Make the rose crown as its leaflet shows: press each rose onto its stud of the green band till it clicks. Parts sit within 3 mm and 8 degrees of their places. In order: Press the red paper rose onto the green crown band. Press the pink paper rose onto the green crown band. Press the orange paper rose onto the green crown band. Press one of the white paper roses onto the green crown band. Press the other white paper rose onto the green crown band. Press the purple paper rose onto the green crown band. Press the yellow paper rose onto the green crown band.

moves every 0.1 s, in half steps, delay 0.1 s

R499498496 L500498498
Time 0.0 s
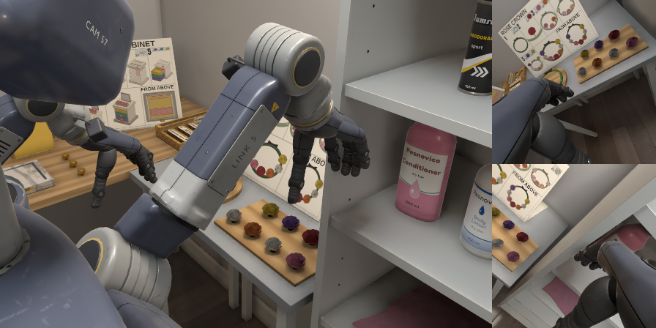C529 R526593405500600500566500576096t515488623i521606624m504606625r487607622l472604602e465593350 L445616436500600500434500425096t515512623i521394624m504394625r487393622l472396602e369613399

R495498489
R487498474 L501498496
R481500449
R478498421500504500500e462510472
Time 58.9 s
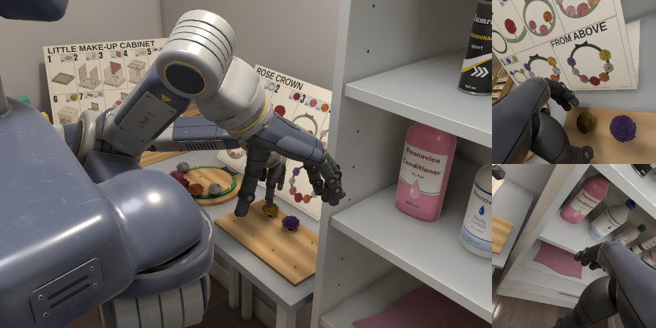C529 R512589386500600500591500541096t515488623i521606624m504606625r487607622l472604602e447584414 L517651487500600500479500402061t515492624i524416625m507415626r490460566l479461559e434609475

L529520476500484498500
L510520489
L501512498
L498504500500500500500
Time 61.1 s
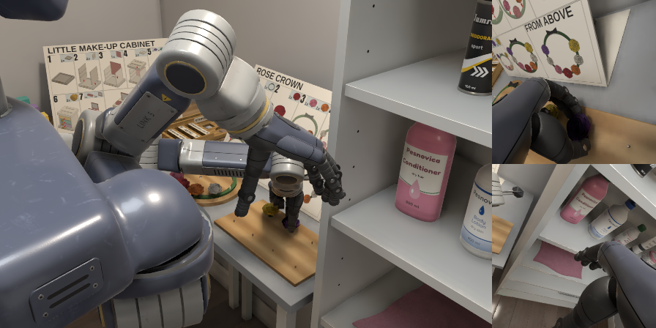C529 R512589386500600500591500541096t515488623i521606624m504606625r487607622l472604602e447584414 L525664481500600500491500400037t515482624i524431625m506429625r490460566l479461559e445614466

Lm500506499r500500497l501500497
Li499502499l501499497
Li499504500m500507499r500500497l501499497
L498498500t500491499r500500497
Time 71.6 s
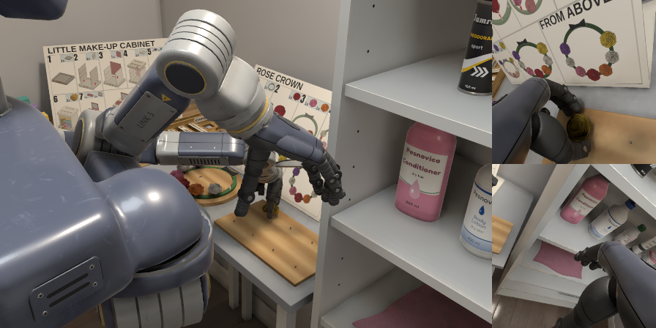C529 R512589386500600500591500541096t515488623i521606624m504606625r487607622l472604602e447584414 L514664495500600500482500402041t515483625i524427625m506426625r490460566l479461559e431615475

Lt500495500i500505500m500505500
Lt500500499i500505500m501500500
Lt500499500i499500500m500501500
Lt500494499i499501500m500503499r500500499
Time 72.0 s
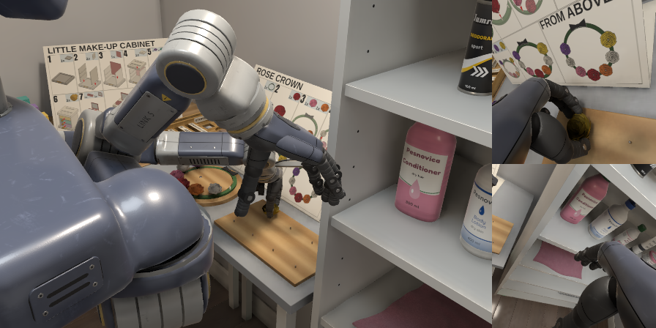C529 R512589386500600500591500541096t515488623i521606624m504606625r487607622l472604602e447584414 L514664495500600500482500402037t515482624i524432626m506429626r490460566l479461559e431615475

Lt501488498i499503499m500505498r500500497l500500498
Lt501486498i500505499m500506498
L500490498i500506498r500500497l501500497
L500478498t500488498m500507498r500500497
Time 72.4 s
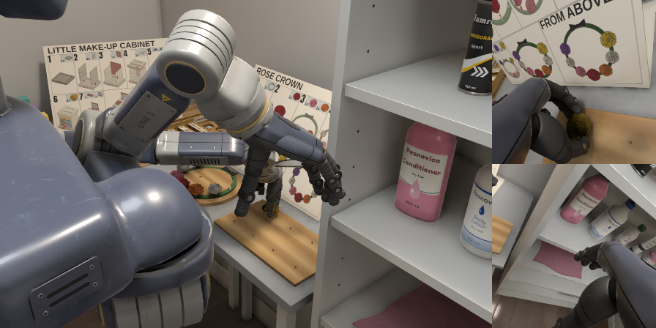C529 R512589386500600500591500541096t515488623i521606624m504606625r487607622l472604602e447584414 L514664495500600500482500402034t515479624i524431625m506430625r490460563l479461557e431615475

L500462498l501499498e502480508
L494448501r500500497l500500498e499476511
L480440518e486472518
L464444536r500499497l500500498
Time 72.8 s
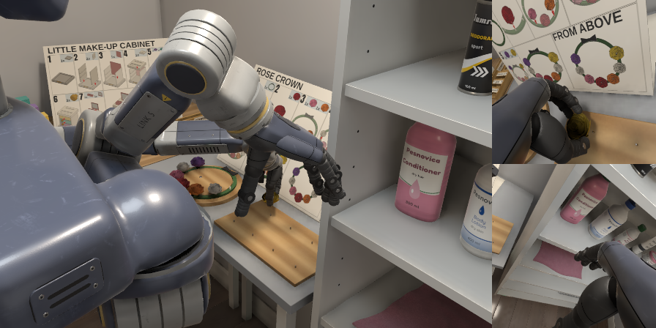C529 R512589386500600500591500541096t515488623i521606624m504606625r487607622l472604602e447584414 L512653497500600500482500402034t515480624i524432625m507430625r490460560l479460554e429610478

L443466558
L429488576500498500500r500499498l500499498
L427498576e431504522
L434500566e438500518
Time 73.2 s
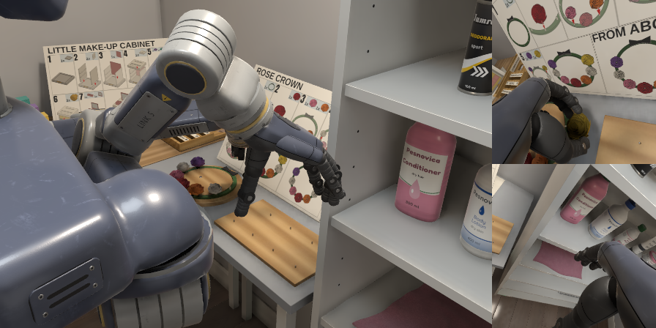C529 R512589386500600500591500541096t515488623i521606624m504606625r487607622l472604602e447583414 L498649512500600500483500401034t515480624i524432625m507430625r490459558l478460552e415610483

L447502553i499505499r500499499l500499499e451504510
L460506539500498500500e466506505
L477510524
L488512511t501488498r499499499
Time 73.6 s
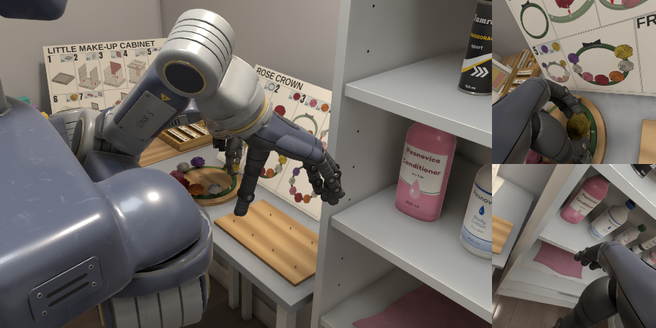C529 R512589386500600500591500541096t515488623i521606624m504606625r487607622l472604602e447583414 L489650521500600500484500401034t515480624i524432625m507430625r490458557l478459551e408610485

L496508501
hold
hold
L500498498
hold
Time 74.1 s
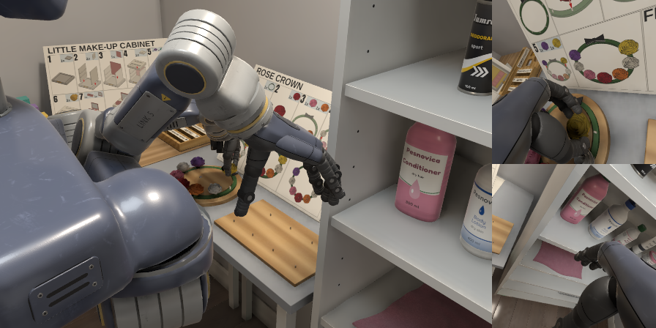C529 R512589386500600500591500541096t515488623i521606624m504606625r487607622l472604602e447584414 L488651522500600500484500401034t515480624i524432625m507430625r489458556l478459551e406611484

hold
L501514498
L501528498
L500530498
L500526498
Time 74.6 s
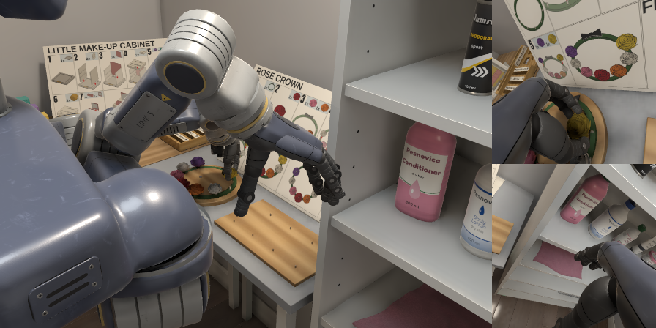C529 R512589386500600500591500541096t515488623i521606624m504606625r487607622l472604602e447584414 L488656522500600500484500401034t515480624i524432625m507430625r489458556l478459551e406614483

L499518496
L501512496
L501508498
L500508498
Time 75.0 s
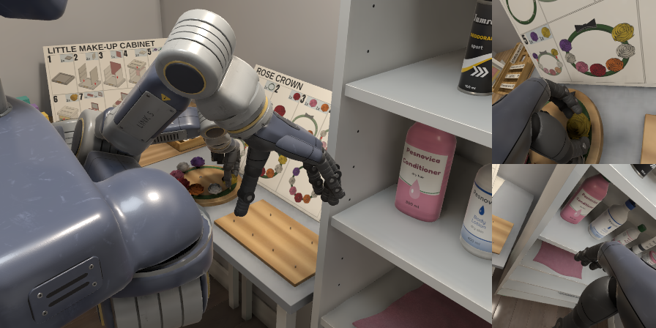C529 R512589386500600500591500541096t515488623i521606624m504606625r487607622l472604602e447584414 L488660522500600500484500401034t515480624i524432625m507430625r489458556l478459551e406616483

hold
hold
hold
L501502498t501480495i499509498m499510497r500499500
L501506498t502470491i498514496m499515495
